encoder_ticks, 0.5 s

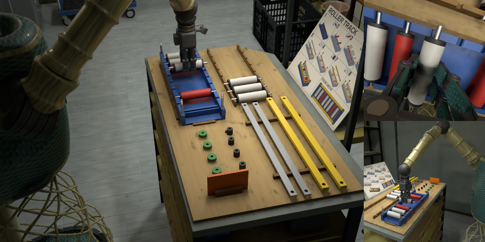R joints 136 1 36 100 -35 -47 68, 698 76 93, 0 0 -100, -27 -96 0, 30. Torso joints 628. Base. Camera 11 -1339 989, 33 73 -60, 89 -45 -5
3592,2055,2458,3190,1654,1509,2818,30,628,0,0,2048

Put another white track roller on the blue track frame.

3592,2052,2457,3196,1656,1516,2822,0,628,0,0,2048
